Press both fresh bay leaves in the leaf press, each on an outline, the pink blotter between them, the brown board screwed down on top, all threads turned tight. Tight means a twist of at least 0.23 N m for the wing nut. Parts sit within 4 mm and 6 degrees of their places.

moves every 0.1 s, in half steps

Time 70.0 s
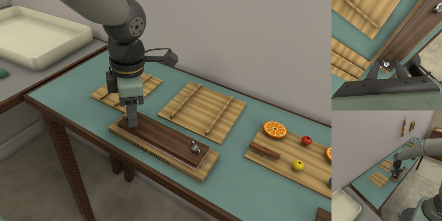C541 R481605360500600500519500402044e429490312

R501480498500496500500
R507464495500484500500
R518454489500470500500
R542466471500452500500
R567484455500438500500
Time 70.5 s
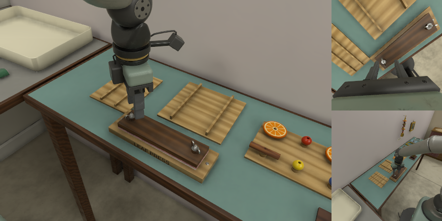C541 R486596357500600500541500409044e429489307

R579494448500430500500
R580498446500428500500
R581500445498428499500e535512511
R580502446498428499500
R572510453500434500500
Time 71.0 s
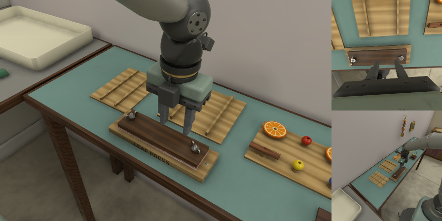C541 R508595342500600500589500454044e438491308

R562520459500444500500
R536532477500460500500
R511540492500478500500
R501534498
R500520500499498497500
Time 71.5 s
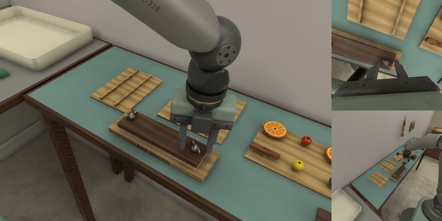C541 R516603336499600500599501483044e447494310

R500508500
R500504500500500500500
hold
hold
hold
